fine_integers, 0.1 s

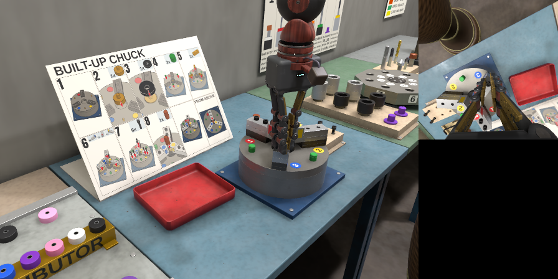R 388 293 151, 0 0 -100, 19 98 0, 11. Camera -93 780 507, 75 -47 -47, -53 -85 1
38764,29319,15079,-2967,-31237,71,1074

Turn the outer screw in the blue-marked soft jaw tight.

38997,29599,15101,-10690,-29481,75,8
